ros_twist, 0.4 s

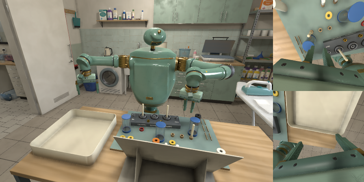R 424 -385 1092, 1 0 -100, 41 -91 1, 110. L 449 262 1052, -4 1 -100, -42 -91 0, 28. Base. Camera 1211 116 1479, -90 -19 -40, -21 98 0

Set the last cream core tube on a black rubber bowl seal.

right_twist: {linear: {x: 0.000, y: 0.000, z: 0.000}, angular: {x: 0.00, y: 0.00, z: 0.00}}
right_gripper: {position: 0.110}
left_twist: {linear: {x: 0.074, y: 0.079, z: -0.085}, angular: {x: -0.03, y: -0.08, z: 0.01}}
left_gripper: {position: 0.028}
cmd_vel: {linear: {x: 0.000, y: 0.000}, angular: {z: 0.000}}
